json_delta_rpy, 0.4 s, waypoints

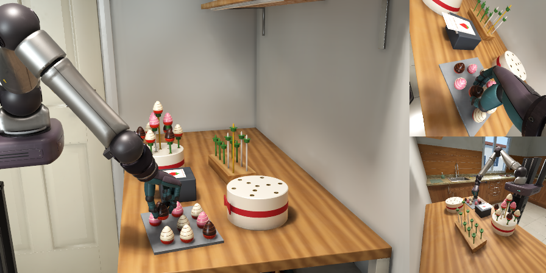R 413 -268 67, 0 0 -100, 79 61 0, 27, tips 15 26 124, 23 67 125, 6 68 125, -9 41 58, -21 41 52. Base. Camera 289 -1302 550, 22 94 -26, 97 -24 -3

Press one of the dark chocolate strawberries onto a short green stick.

{"arm": {"position": {"x": 54.8, "y": 85.0, "z": 47.1}, "rotation": {"roll": 0.1, "pitch": 0.1, "yaw": 0.0}, "grip": 0.13, "thumb": {"thumb_x": 1.1, "thumb_y": 15.0, "thumb_z": -4.0}, "index": {"index_x": -1.1, "index_y": -7.6, "index_z": -1.9}, "middle": {"middle_x": -0.2, "middle_y": -6.7, "middle_z": -2.1}, "ring": {"ring_x": -0.1, "ring_y": 0.2, "ring_z": -0.2}, "little": {"little_x": 0.3, "little_y": 0.0, "little_z": -0.2}}, "base": {"forward": -0.4, "left": -0.6, "turn_left": 0.0}}
